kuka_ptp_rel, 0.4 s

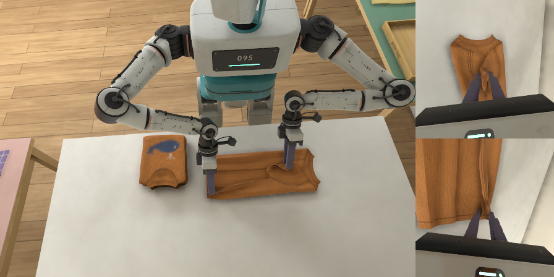R joints 102 31 -127 125 43 -66 19, 469 -126 35, 56 2 -83, 83 3 56, 25. L joints 75 49 -105 144 29 -90 12, 380 173 38, 56 2 -83, 83 3 56, 25. Torso joints 317. Base. Camera 716 -94 1006, -42 -4 -90, 2 100 -5

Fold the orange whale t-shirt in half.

R: PTP_REL {A1 3.56, A2 1.29, A3 1.86, A4 0.03, A5 10.46, A6 1.86, A7 -5.51}
R: GRIP(29.1)
L: PTP_REL {A1 3.83, A2 1.27, A3 4.71, A4 0.04, A5 13.62, A6 1.29, A7 -4.23}
L: GRIP(29.4)
